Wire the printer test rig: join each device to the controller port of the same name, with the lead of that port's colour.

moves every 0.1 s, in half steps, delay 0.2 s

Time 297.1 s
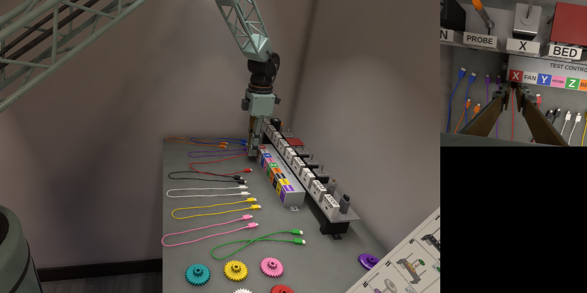C527 R543631507501600500516500401015e479470442

R510500501
R511500503
R514500502
R516500504
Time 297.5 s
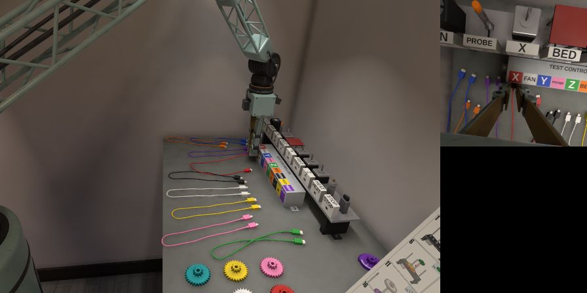C527 R543631507501600500516500401015e479470442

hold
hold
R518500504501500496500
R520500505
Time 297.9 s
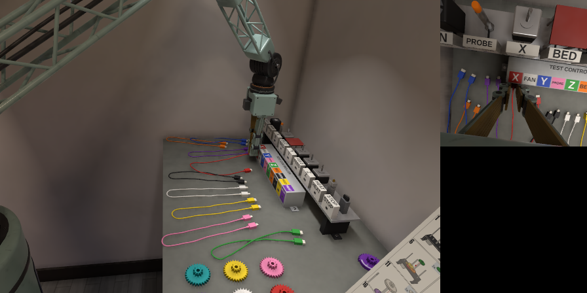C527 R543631507500600500517500401015e480471442

hold
hold
hold
R509502503
R497502500
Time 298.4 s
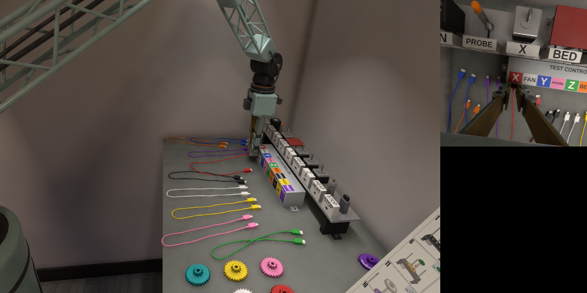C527 R543631507499600499517500401015e480472443

R497500500
R497500500
hold
hold
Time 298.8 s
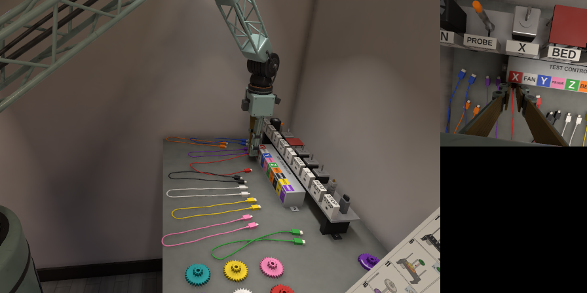C527 R543631507502600501517500401015e479470442

R500500497500500500510
R501500499500500500508
hold
hold
